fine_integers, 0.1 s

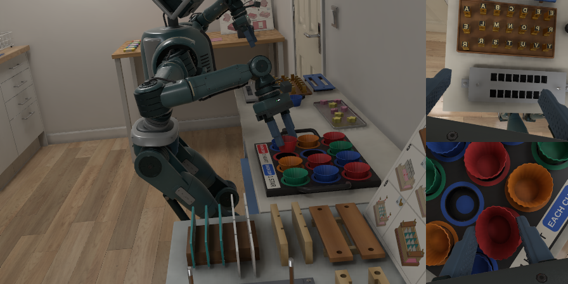R 343 -530 932, 28 -29 -91, -71 -71 1, 49. L 336 299 1069, 37 -7 -93, -16 -99 1, 110. Base. Camera 174 -1753 1403, -3 94 -35, 100 -1 -10
34277,-53037,93153,27015,-11186,5671,4947,33599,29945,106853,30384,-2404,5945,11000,0,0,0

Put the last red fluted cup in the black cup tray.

34080,-53079,90753,27040,-11163,5672,4749,33598,29931,106854,30385,-2405,5944,11000,0,-20,1
